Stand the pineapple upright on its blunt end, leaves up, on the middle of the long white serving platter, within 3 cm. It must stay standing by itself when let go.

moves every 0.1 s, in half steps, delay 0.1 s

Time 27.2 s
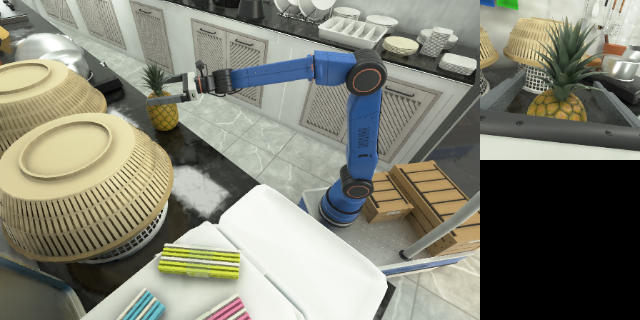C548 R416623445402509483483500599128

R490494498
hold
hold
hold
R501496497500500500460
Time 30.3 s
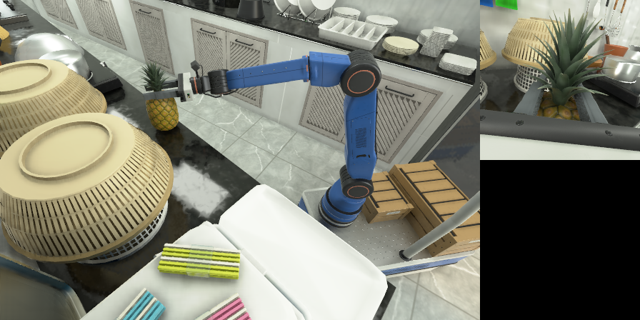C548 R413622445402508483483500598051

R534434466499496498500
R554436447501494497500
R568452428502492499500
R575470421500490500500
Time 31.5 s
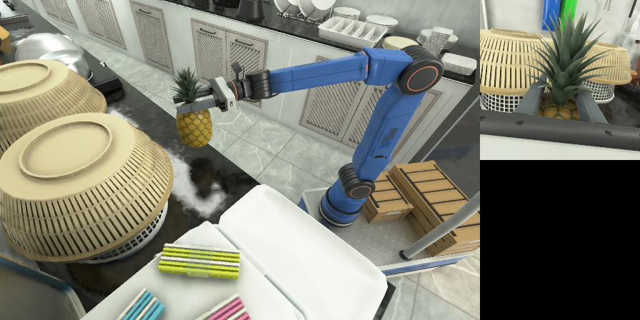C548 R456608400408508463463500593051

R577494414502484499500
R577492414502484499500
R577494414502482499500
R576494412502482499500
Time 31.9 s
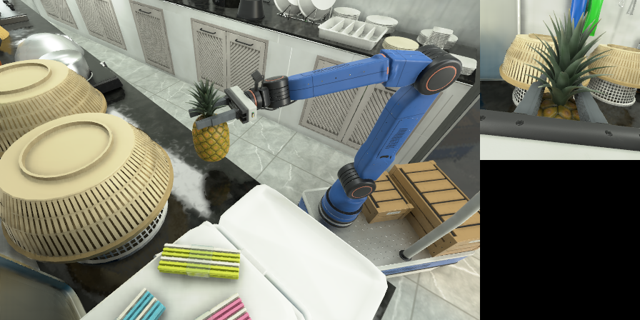C548 R470608384411508455454500589051

R576494412502482499500
R576494412502482499500
R573496411502480499500
R573496411502480499500
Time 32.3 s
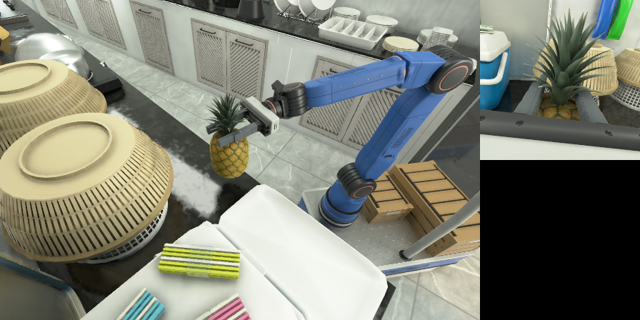C548 R486608366418508444444500583051

R573496409502480499500
R574496408502480499500
R574498408502480499500
R573498409502478499500
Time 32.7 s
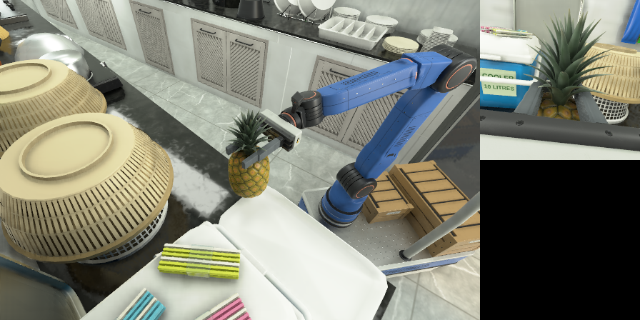C548 R501609346426508433433501574051

R573498411502478499500
R573498411503478501500
R574496408503480501500
R574498408502478499500
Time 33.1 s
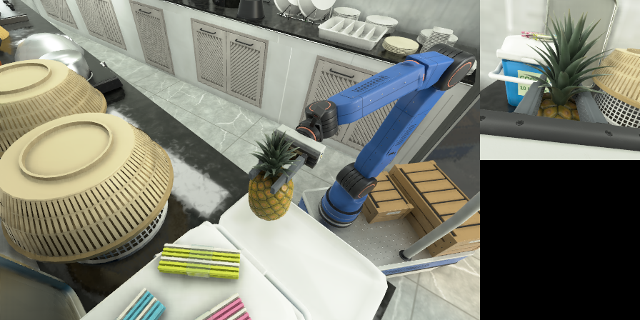C548 R516610328436508423423500564051

R573500411502478499500
R566506420502480499500
R559512430502484499500
R550520442503486501500
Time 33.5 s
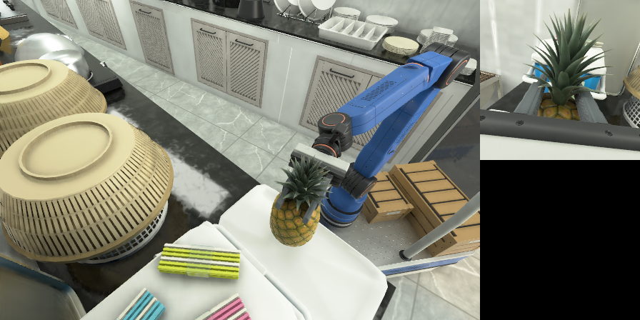C548 R530611310447508415415501553051

R540524455503488501500
R526526470502492499500
R516522482502494499500
R508512492
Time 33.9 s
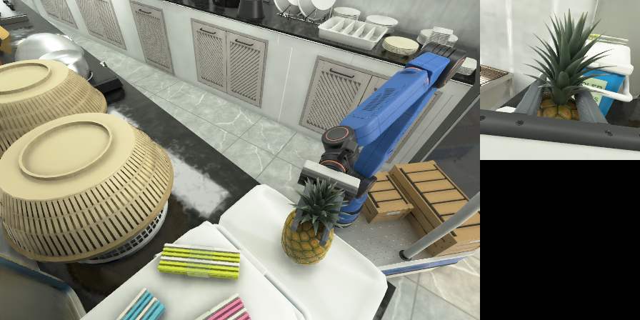C548 R537617302453508412412500547051

hold
R504494498
hold
hold
R502496499501500502500
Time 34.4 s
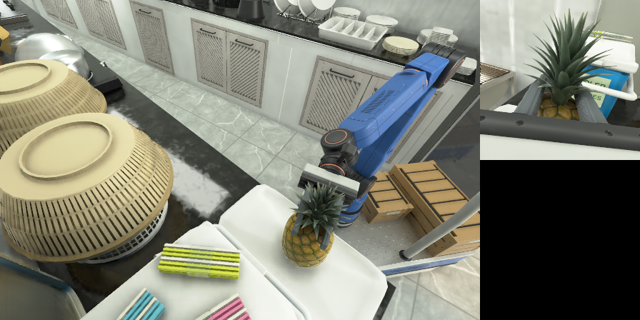C548 R538619301454508412411500546051

R502500499500500506500
R502502499499500507500
R503500501498500505500
R503500501
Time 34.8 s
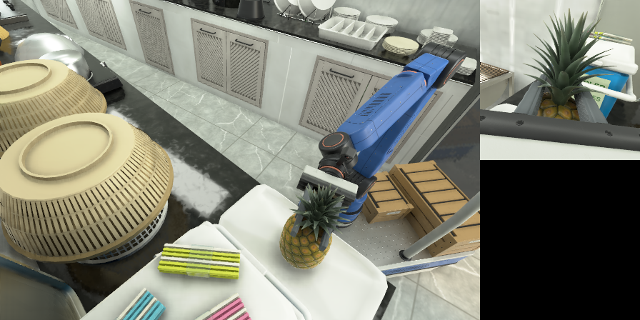C548 R538620301454505412411497546051

R504504500
R504506500
R502504499
R502504499
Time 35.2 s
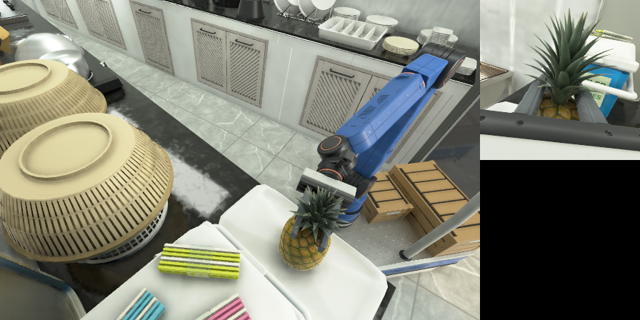C548 R538622301454504411411496546051

R502492499
hold
hold
hold
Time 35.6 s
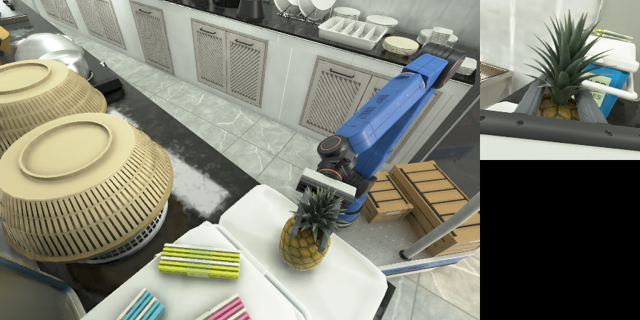C548 R538622301454504411411496546051

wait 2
R503492501501500502540
R503496501501500502540
R502498499500500500540
R502496499500500500540
